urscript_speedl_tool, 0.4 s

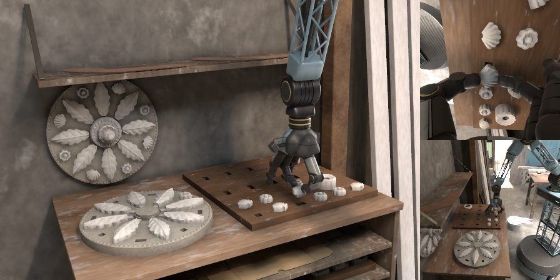R 228 474 1176, 0 100 0, -46 0 89, 28, tips 0 -28 158, 30 102 173, 0 23 160, -30 107 171. Base. Camera 541, -1 27 96, 100 5 0

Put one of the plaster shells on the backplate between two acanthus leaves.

speedl(in_tool([0.151, 0.011, -0.033, 0.02, -0.01, -0.89]), a=5)
rq_move(233)
set_thumb([0.000, 0.000, 0.000])
set_index([0.000, -0.010, 0.005])
set_middle([0.000, 0.000, 0.000])
set_ring([0.000, 0.000, 0.000])
set_base([0.000, 0.000, 0.000])
